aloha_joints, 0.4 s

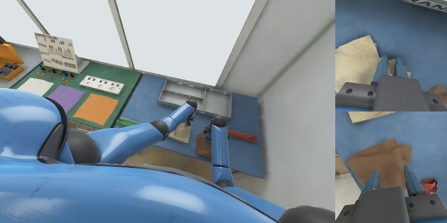R joints -10 3 94 0 -97 -78, 451 -153 72, 0 0 -100, 100 -3 0, 54. L joints -24 33 40 -2 -74 27, 555 17 15, 0 5 -100, 4 -100 -5, 19. Torso joints 808. Base. Camera 94 19 898, 49 15 -86, 29 -96 0
[-0.413, 0.572, 0.698, -0.043, -1.290, 0.463, 0.21, -0.168, 0.056, 1.641, 0.001, -1.699, -1.368, 0.58, 0.808, 0.000, 0.000, 0.000]

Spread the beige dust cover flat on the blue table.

[-0.403, 0.560, 0.707, -0.049, -1.284, 0.459, 0.13, -0.168, 0.059, 1.637, 0.001, -1.700, -1.368, 0.58, 0.807, 0.000, 0.000, 0.000]
